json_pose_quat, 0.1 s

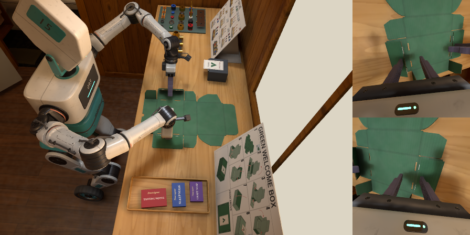R 511 -71 30, -3 33 -94, 7 -94 -33, 60. L 493 160 66, 2 -29 -96, 7 -95 29, 59. Base. Camera 596 -701 1029, -4 58 -81, 99 11 2
{"right": {"position": [0.511, -0.071, 0.030], "rotation": [0.168, -0.985, -0.036, 0.007], "gripper": 0.060}, "left": {"position": [0.493, 0.160, 0.066], "rotation": [0.148, 0.988, 0.037, 0.003], "gripper": 0.059}, "base": [0.000, 0.000, 0.000]}

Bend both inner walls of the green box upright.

{"right": {"position": [0.511, -0.070, 0.027], "rotation": [0.171, -0.985, -0.037, 0.008]}, "left": {"position": [0.495, 0.145, 0.040], "rotation": [0.172, 0.984, 0.037, 0.006]}, "base": [0.000, 0.000, 0.001]}
